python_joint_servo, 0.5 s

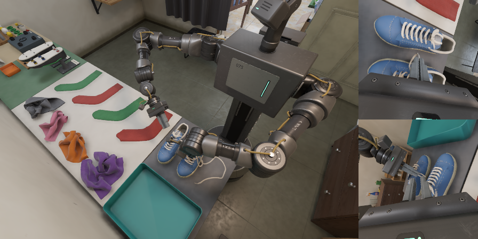R joints 92 70 -108 122 -21 12 -59, 482 -228 190, 29 80 -53, 50 -59 -63, 14. L joints 86 -2 -89 74 -70 14 86, 488 -111 116, -23 -40 -89, -96 -9 28, 1. Torso joints 720. Base. Camera 767 147 920, -41 -39 -83, -65 76 -4
right.servo_j([1.612, 1.230, -1.882, 2.133, -0.368, 0.212, -1.035])
right.gripper.move(0.014)
left.servo_j([1.497, -0.034, -1.557, 1.288, -1.220, 0.251, 1.501])
left.gripper.move(0.001)
torso.move(0.720)
base.move(0.000, 0.000, 0.000)

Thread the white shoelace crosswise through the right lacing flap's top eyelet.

right.servo_j([1.611, 1.230, -1.882, 2.133, -0.368, 0.213, -1.035])
left.servo_j([1.472, 0.007, -1.533, 1.392, -1.226, 0.212, 1.554])
left.gripper.move(0.000)
